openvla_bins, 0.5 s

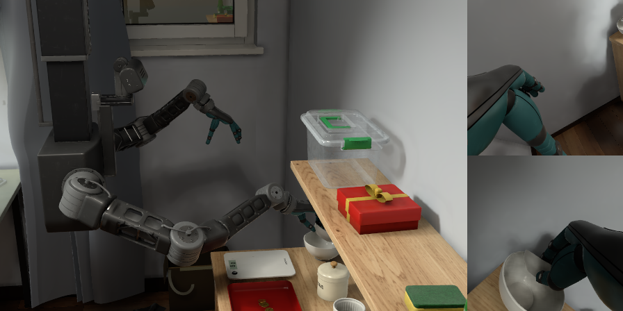R 275 241 2065, 37 84 40, 89 -45 12, 0, tips 15 39 124, 21 54 124, 4 52 124, -13 54 120. L -40 -57 2374, 0 94 33, -99 4 -11, 96, tips 15 12 123, 21 -106 124, 4 -106 125, -13 -107 122. Base. Camera 1027, 0 -94 -33

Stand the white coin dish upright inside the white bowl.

129 150 136 128 128 129 0 128 128 128 128 128 128 128 128 128 128 128 128 128 128 128 128 128 128 255 128 128 128 128 128 128 128 128 128 128 128 128 128 128 128
